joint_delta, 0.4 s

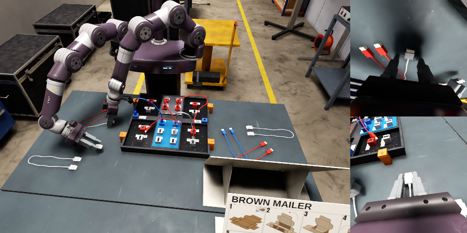R joints 25 78 17 49 -128 -73 -146, 523 -222 44, 4 81 -58, 100 -4 2, 23. L joints -53 44 46 64 45 9 -61, 340 -223 29, 12 -33 -94, 94 33 0, 49. Torso joints 764. Base. Camera 1129 198 837, -72 -7 -69, -9 100 0

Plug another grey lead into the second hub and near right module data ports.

R500500500500500500500477 L499518499486501499501500 B500500500
